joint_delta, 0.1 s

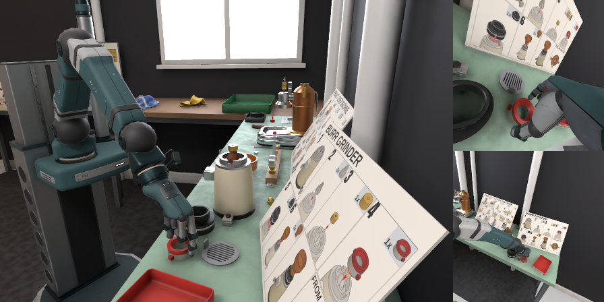R joints 10 34 94 15 0, 689 -93 830, 0 0 -100, 99 -17 0, 44, tips 15 6 124, 15 87 125, 6 44 69. Torso joints 484. Base. Camera 1123 -459 1225, -60 73 -33, 78 63 -2

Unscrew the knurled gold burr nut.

R500476489535500499t500500500i500500500m500500505
